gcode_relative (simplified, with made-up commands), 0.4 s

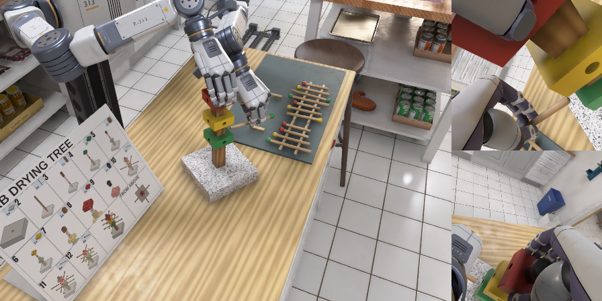R 675 -43 290, 1 0 -100, 97 -24 1, 53, tips 16 13 124, 21 82 125, 4 81 125, -12 81 121, -27 89 109. L 700 56 156, 4 17 -98, -97 23 0, 3, tips 14 -38 124, 23 -55 126, 6 -56 124, -10 -43 56, -22 -42 51. Base. Camera 1229 -622 882, -48 52 -70, 73 68 1

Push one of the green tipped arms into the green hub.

T1 G91 G1 X0.0 Y0.0 Z0.0 A0.0 B0.0 C0.0 S38.2
T2 G91 G1 X1.0 Y-4.1 Z1.5 A2.3 B-0.6 C2.7 S0.0
